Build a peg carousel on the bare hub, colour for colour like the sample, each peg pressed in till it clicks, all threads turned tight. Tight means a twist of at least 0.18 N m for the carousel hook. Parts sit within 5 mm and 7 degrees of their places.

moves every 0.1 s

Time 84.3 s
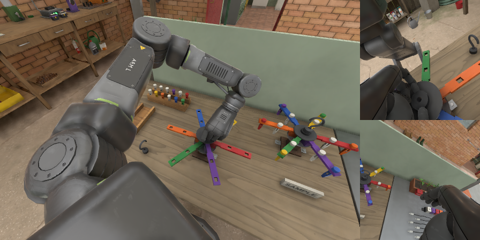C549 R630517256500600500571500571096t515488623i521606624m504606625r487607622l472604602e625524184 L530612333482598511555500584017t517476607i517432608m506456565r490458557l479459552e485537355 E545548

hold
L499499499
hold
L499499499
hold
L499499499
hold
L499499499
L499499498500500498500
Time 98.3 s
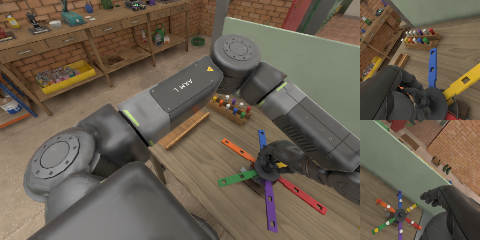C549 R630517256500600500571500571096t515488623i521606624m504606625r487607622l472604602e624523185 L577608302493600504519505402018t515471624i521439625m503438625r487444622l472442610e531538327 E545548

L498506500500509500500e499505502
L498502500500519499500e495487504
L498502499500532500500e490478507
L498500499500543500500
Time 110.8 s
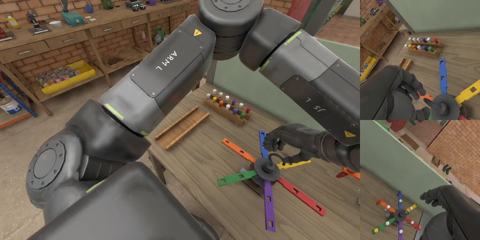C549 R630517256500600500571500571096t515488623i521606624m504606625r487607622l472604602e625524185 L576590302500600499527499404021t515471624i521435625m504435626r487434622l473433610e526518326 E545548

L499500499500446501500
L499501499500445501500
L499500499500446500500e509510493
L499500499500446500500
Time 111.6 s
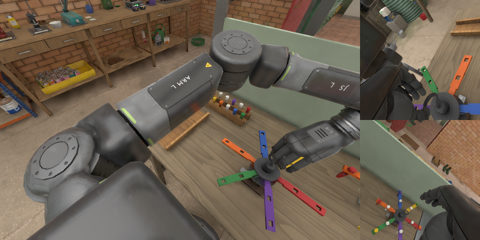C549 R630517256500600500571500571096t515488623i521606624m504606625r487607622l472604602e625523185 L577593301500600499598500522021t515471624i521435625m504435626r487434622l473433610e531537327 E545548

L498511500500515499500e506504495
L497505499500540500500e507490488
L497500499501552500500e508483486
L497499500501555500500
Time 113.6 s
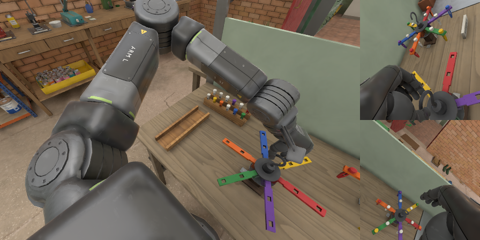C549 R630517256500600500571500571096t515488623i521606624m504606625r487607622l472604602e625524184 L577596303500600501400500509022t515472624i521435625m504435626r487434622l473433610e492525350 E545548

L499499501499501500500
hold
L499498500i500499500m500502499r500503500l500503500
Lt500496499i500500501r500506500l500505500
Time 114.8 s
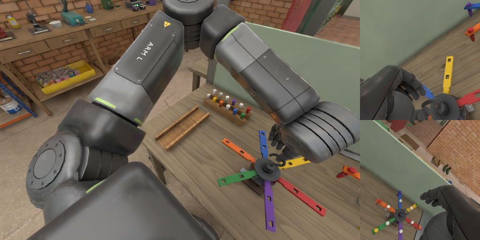C549 R630517256500600500571500571096t515488623i521606624m504606625r487607622l472604602e625524185 L576591303500600499444499417021t515471624i521436625m504435625r487435622l473433610e511517338 E545548

L498496499501445500500
L498498499500445501500
L499499498500445501500e529508475
L500499498500446500500e526523484
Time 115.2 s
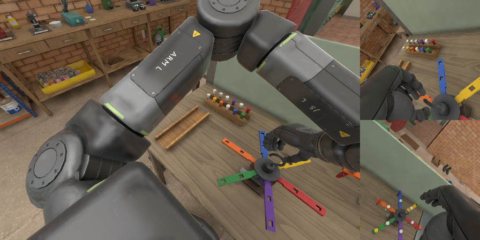C549 R630517256500600500571500571096t515488623i521606624m504606625r487607622l472604602e625524185 L576590302500600500522500403021t515471624i521436625m504435625r487435622l473433610e525519326 E545548

L499499498500446500500e521531492
L498500499500446501500e514520492
L499500499500446500500e510509491
L499501499500446499500
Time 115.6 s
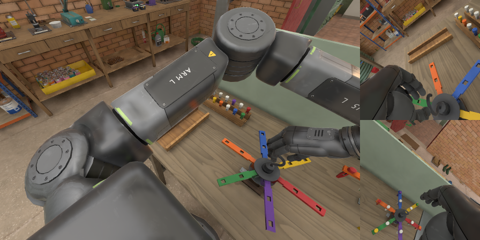C549 R630517256500600500571500571096t515488623i521606624m504606625r487607622l472604602e625523185 L576590301500600500586500450021t515471624i521436625m504435625r487435622l473433610e532527323 E545548

L499502499500446500500
L500505500500446500500e498527513
L500510501500460500500e496530514
L499514501500481500500e496521509
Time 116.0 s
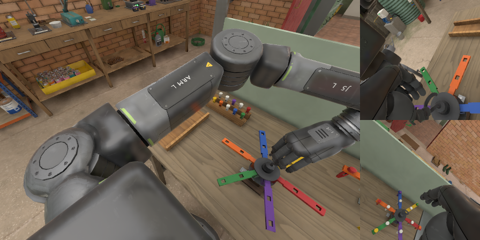C549 R630517256500600500571500571096t515488623i521606624m504606625r487607622l472604602e625523185 L577592301500600500598500520021t515471624i521436625m504435625r487435622l473433610e531537327 E545548

L498512500500509499500e503506498
L497507499500536499500e508493490
L497502499500551500500e507485487
L497499500500555500500
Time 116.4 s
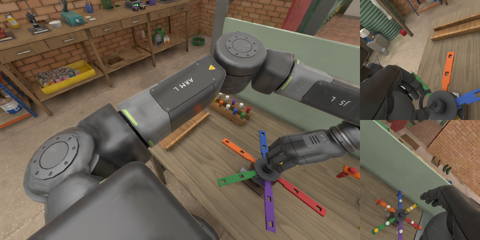C549 R630517256500600500571500571096t515488623i521606624m504606625r487607622l472604602e624523184 L576596301500600499598500480021t516471625i521435625m504435625r487435622l473433610e533535324 E545548

L496499501500554500500t499500500
L497499502500554500500e493492506
L498499502500554500500e490485507
L498499501500554499500e486469504
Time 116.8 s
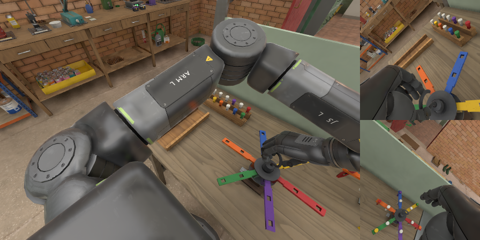C549 R629517256500600500571500571096t515488623i521606624m504606625r487607622l472604602e625523185 L576596302500600499552500415022t516472625i521435625m504435625r487435622l473433610e530530326 E545548

L498498501500554500500t498499499
L498499501500554500500
L499499502500554500500i500500501
L499499503500554500500t499500500
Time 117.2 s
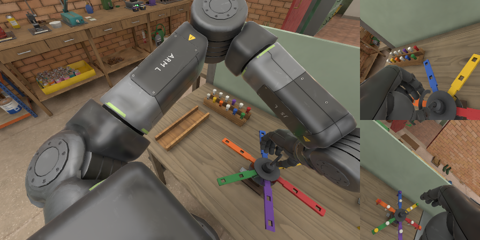C549 R630517256500600500571500571096t515488623i521606624m504606625r487607622l472604602e625524185 L576597302500600500474500403021t515471624i521435625m504435625r487435622l473433610e520521333 E545548

L499499502500554500500
L500499501500554500500
L500499501500553500500t499499500i500501499
L500499501499552500500
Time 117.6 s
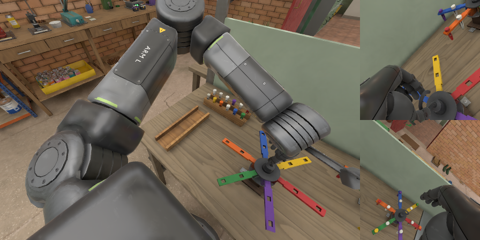C549 R630517256500600500571500571096t515488623i521606624m504606625r487607622l472604602e625524185 L576597302499600501412499452022t515472624i521435626m504435625r487435622l473433610e503523345 E545548

L500499501499547499500
L501499501499539499500t500499500
L501498501500526499500
L500498501500511499500t500498500
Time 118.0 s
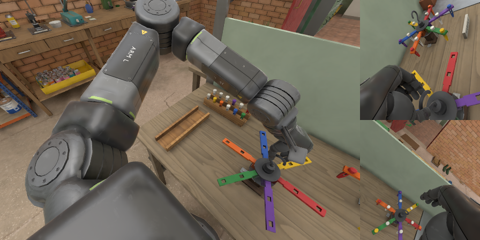C549 R630517256500600500571500571096t515488623i521606624m504606625r487607622l472604602e625524184 L577596303500600501400500508022t515472624i521435625m504435625r487435622l473433610e492525350 E545548

Li501501500
L499499500
hold
hold
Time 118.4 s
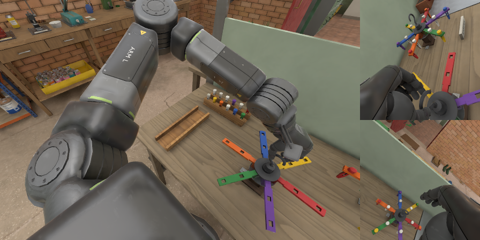C549 R630517256500600500571500571096t515488623i521606624m504606625r487607622l472604602e625524184 L577596303500600500400500510022t515472625i522435626m504435625r487435622l473433610e491526350 E545548

L498497500500488500500
L498494499500474500500e512491493
L498491499500461500500i499500500e521486488
L498490498500453500500t500501500e532485481
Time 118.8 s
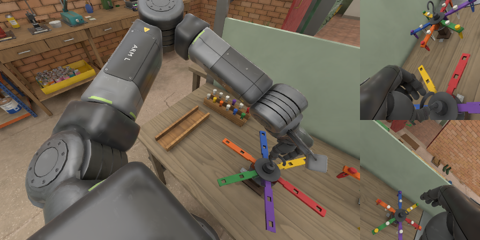C549 R630517256500600500571500571096t515488623i521606624m504606625r487607622l472604602e625524184 L577595303500600500403500475020t515470624i522436625m504435625r487435622l473433610e496523348 E545548

L498489499500448500500t500501500e539484475
L497490499500446500500e542485470
L498491499501445501500
L498495499500446501500
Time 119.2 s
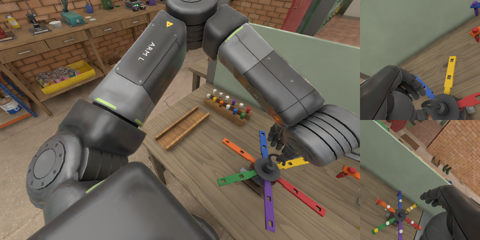C549 R630517256500600500571500571096t515488623i521606624m504606625r487607622l472604602e625524185 L576591302500600500449500414021t515471624i521436625m504435625r487435622l473433610e513517337 E545548

L498497499500445501500
L498499499500445501500e533505471
L499499498500445500500
L500499498500446500500e525530488
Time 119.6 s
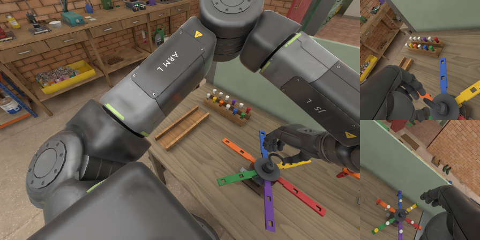C549 R630517256500600500571500571096t515488623i521606624m504606625r487607622l472604602e625523185 L576590302500600499528499404021t515471624i521436625m504435625r487435622l473433610e526519326 E545548

L499499498500446501500
L498500500500446501500e514517491
L499500500501445500500e509506491
L500501498500445499500
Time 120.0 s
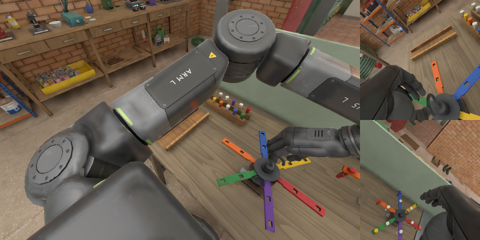C549 R630517256500600500571500571096t515488623i521606624m504606625r487607622l472604602e625524185 L576590301500600500589500455021t515471624i521436625m504435625r487435622l473433610e532528322 E545548

L500503499500446499500e501521508
L500506500500448500500e496528515
L499511501500466500500e495526513
L498514501500490500500e498518506
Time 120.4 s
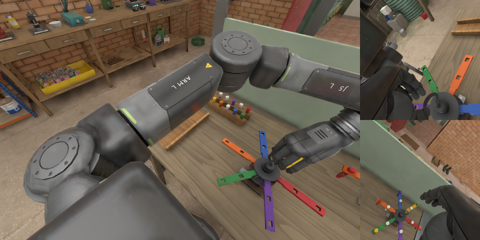C549 R630517256500600500571500571096t515488623i521606624m504606625r487607622l472604602e625524185 L577593301500600500597500523021t515471624i521436625m504435625r487435622l473433610e531538327 E545548

L497511500500519499500e506505495
L497505499500542499500e508490488
L498500499500552500500e506481487
L497499500500554500500
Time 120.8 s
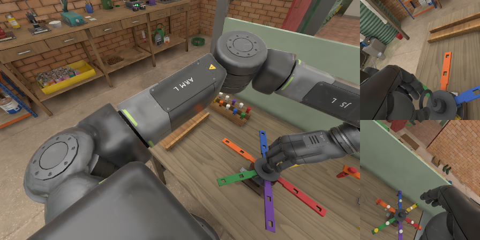C549 R630517256500600500571500571096t515488623i521606624m504606625r487607622l472604602e624523185 L576596301500600500597500474021t515471624i521435626m504435625r487435622l473433610e533535324 E545548

L496499501500554500500e497493502
L497500502500554500500
L498499502500554500500e488477506
L498499502500554500500e484466505
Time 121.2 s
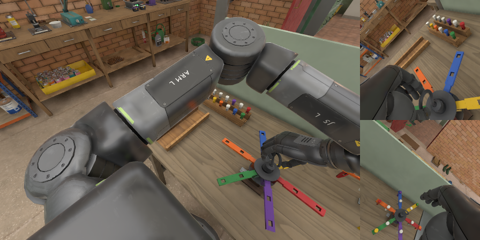C549 R630517256500600500571500571096t515488623i521606624m504606625r487607622l472604602e625523185 L576597301500600499547499412022t515472625i521435626m504435625r487435622l473433610e530529326 E545548

L498499501500554500500i501500500
L498499501500553500500
L499499502500554500500e469497528
L499499503500554500500
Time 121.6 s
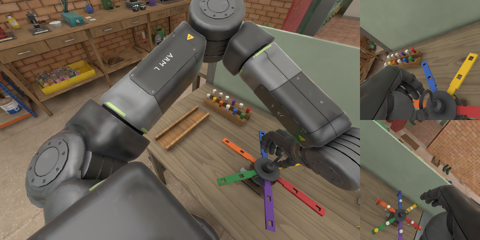C549 R630517256500600500571500571096t515488623i521606624m504606625r487607622l472604602e625524185 L576597302499600500468500405022t515472625i521435626m504435625r487435622l473433610e519522335 E545548

L500499502500554500500
L500499501500554499500t499499499
L500499500500553499500
L500499501500552500500e460506520
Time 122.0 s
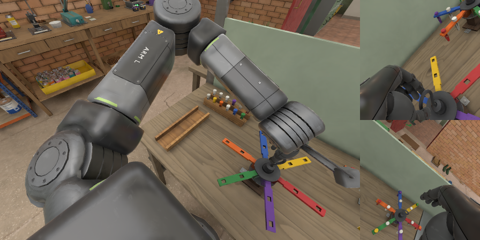C549 R630517256500600500571500571096t515488623i521606624m504606625r487607622l472604602e625524184 L576597302500600500410500457022t515472624i521435626m504435625r487435622l473433610e501524346 E545548

L501499501500545500500t499498500i500501499
L501499501499536499500
L500498500499521499500
Lt499498500
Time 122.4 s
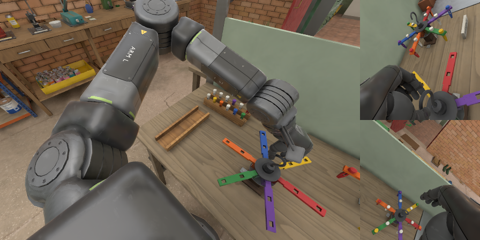C549 R630517256500600500571500571096t515488623i521606624m504606625r487607622l472604602e625524184 L577597303500600500400500509021t515472624i521435625m504435625r487435622l473433610e492525350 E545548

L499499500500502500500i499500500
hold
L499499500
L499499500500499500500i500500501
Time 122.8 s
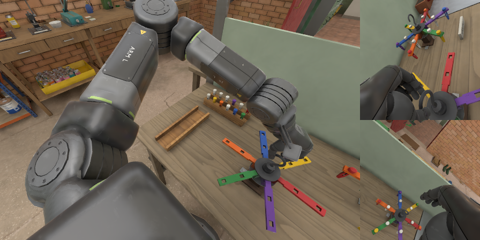C549 R630517256500600500571500571096t515488623i521606624m504606625r487607622l472604602e625524184 L577597303500600500401500510021t515471625i520435625m504435625r487435622l473433610e491525350 E545548

L499497500500489500500
L498495499500477500500
L498492499500464500500e519490490
L498490499500455500500e529484483
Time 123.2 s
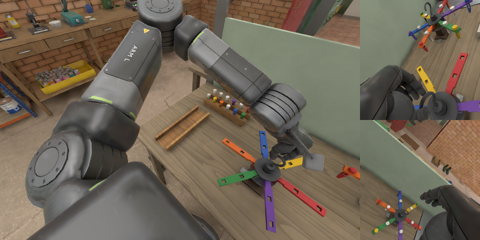C549 R630517256500600500571500571096t515488623i521606624m504606625r487607622l472604602e625524184 L577595303500600500402500479020t514470624i521435626m504435625r487435622l473433610e496523348 E545548

L498489499500449500500t501501500e538482475
L498489499500447500500
L498492499501464500500
L498497499501487501500
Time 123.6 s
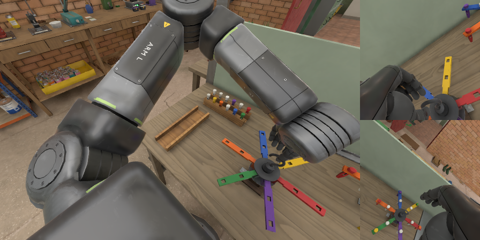C549 R630517256500600500571500571096t515488623i521606624m504606625r487607622l472604602e625524185 L576591302500600500437500423021t515471624i521435626m504435625r487435622l473433610e509518339 E545548

hold
L497499501500500500500
hold
hold
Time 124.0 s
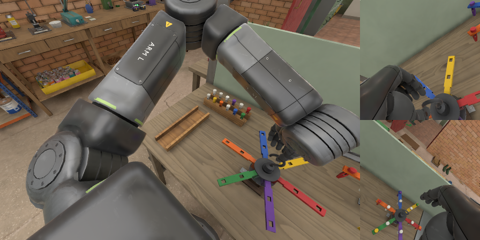C549 R630517256500600500571500571096t515488623i521606624m504606625r487607622l472604602e625524185 L576591302500600500438500421021t515471624i521435626m504435625r487435622l473433610e510517338 E545548

L499499499500498500500
L498497499500487500500
L498495500500473500500
L499496500500459500500
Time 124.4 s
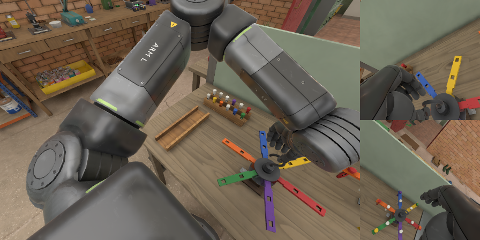C549 R630517256500600500571500571096t515488623i521606624m504606625r487607622l472604602e625524184 L576590302500600500455500411021t515471624i521435626m504435625r487435622l473433610e514517335 E545548

L499498499500449500500
L499499498500445500500e531502471
L500499498500444500500e527510477
L500498499501444500500e523527488
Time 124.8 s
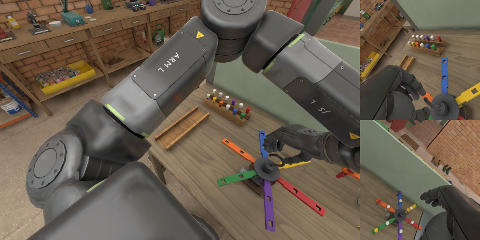C549 R630517256500600500571500571096t515488623i521606624m504606625r487607622l472604602e625524185 L576590302500600500533500406021t515471624i521435626m504435625r487435622l473433610e527519325 E545548

L498500499500445500500
L498500500500445500500e512517493
L499499499500444500500
L500502499500445500500
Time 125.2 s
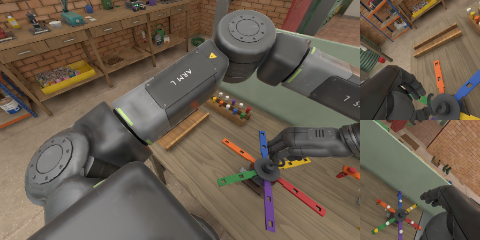C549 R630517256500600500571500571096t515488623i521606624m504606625r487607622l472604602e625523185 L576590301500600500592500461021t515471624i521435626m504435625r487435622l473433610e532528323 E545548

L500505499500446500500e499523510
L500509501500454500500e495524514
L499511501500469500500e494520512
L498511501501503499500e502509500
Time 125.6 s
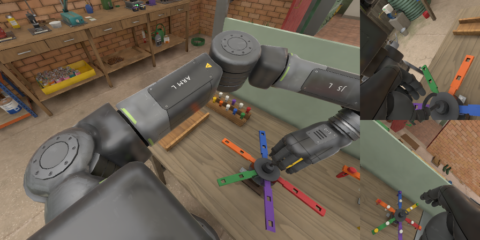C549 R630517256500600500571500571096t515488623i521606624m504606625r487607622l472604602e625523185 L577594301499600499597501526021t515471624i521435626m504435625r487435622l473433610e531537327 E545548

L497509500500536499500e508497490
L497504498500553500500e508489487
L497500499500556500500e503486492
L496500501500556500500
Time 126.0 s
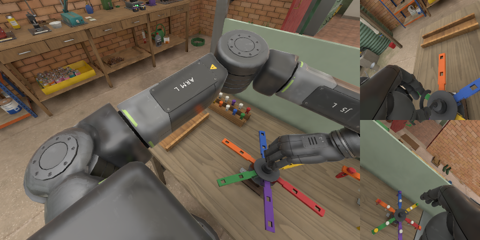C549 R630518256500600500571500571096t515488623i521606624m504606625r487607622l472604602e625524185 L576597301500600500592500461022t516471624i521435626m504435625r487435622l473433610e533534324 E545548

R497499502 L497499502500556500500i501501499e493492506
L498498502500556499500t498500500e489482507
L498499501500556499500e485469505
L498499502501556500500
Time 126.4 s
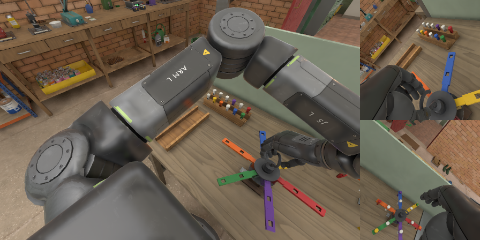C549 R629517256500600500571500571096t515488623i521606624m504606625r487607622l472604602e625523185 L576597302500600500533499405022t515472625i521435625m504435625r487435622l473433610e528526327 E545548

L498499502501556500500
L499499502500556500500t499499500
L499499502500555500500i500501500
L499499502500556500500
